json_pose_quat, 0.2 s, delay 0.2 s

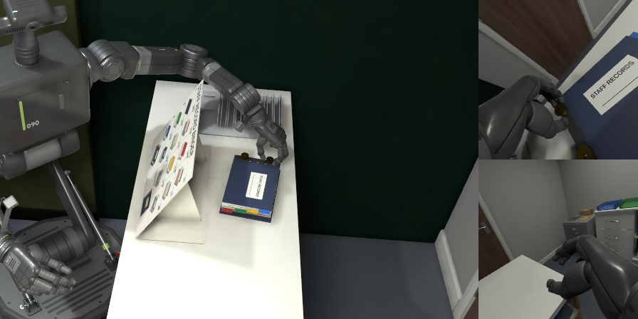R 589 -207 201, 46 71 -53, 89 -35 29, 35, tips 15 22 124, 24 72 125, 7 72 125, -10 40 66, -21 39 60. L 448 553 56, -1 1 -100, -86 -51 0, 25, tips 15 -27 124, 24 -67 125, 6 -67 125, -10 -41 63, -22 -40 56. Base. Camera 1427 -524 1383, -53 51 -68, 63 77 9
{"right": {"position": [0.589, -0.207, 0.201], "rotation": [0.155, -0.683, -0.547, -0.458], "gripper": 0.035, "thumb": [0.015, 0.022, 0.124], "index": [0.024, 0.072, 0.125], "middle": [0.007, 0.072, 0.125], "ring": [-0.010, 0.040, 0.066], "little": [-0.021, 0.039, 0.060]}, "left": {"position": [0.448, 0.553, 0.056], "rotation": [0.001, -0.870, 0.493, 0.004], "gripper": 0.025, "thumb": [0.015, -0.027, 0.124], "index": [0.024, -0.067, 0.125], "middle": [0.006, -0.067, 0.125], "ring": [-0.010, -0.041, 0.063], "little": [-0.022, -0.040, 0.056]}, "base": [0.000, 0.000, 0.000]}

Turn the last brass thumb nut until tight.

{"right": {"rotation": [0.156, -0.683, -0.547, -0.459], "index": [0.023, 0.072, 0.125], "ring": [-0.010, 0.041, 0.065]}, "left": {"position": [0.449, 0.552, 0.057], "rotation": [0.001, -0.911, 0.413, 0.003], "index": [0.023, -0.067, 0.125], "ring": [-0.010, -0.040, 0.066], "little": [-0.021, -0.039, 0.059]}}
